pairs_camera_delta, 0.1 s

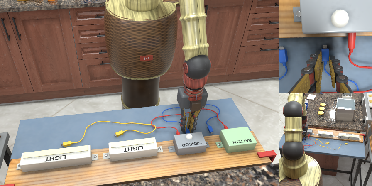R 178 127 1017, 0 76 65, -99 11 -13, 13. Base. Camera 777, 0 -76 -65

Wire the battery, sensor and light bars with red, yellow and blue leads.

position x=+1 y=-5 z=-5 rotation rx=+0.0 ry=+0.1 rz=+0.0 grip=-13 | base forward=+0 left=+0 turn_left=+0.0
